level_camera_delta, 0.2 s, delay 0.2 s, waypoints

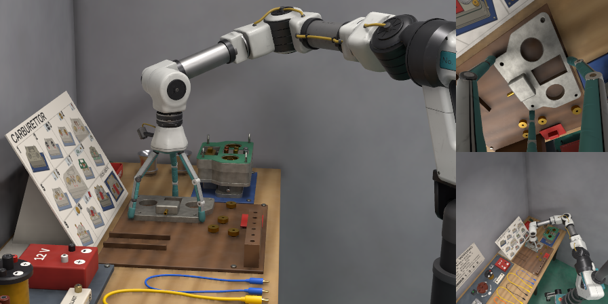R -124 630 1673, 0 100 0, 90 0 43, 171, tips 0 -94 200, 78 45 200, -80 46 200. Base. Camera 644, 1 28 96, 100 -2 0

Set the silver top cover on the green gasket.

R515426531500525501485t500513504i485492504m516491505 B500500500
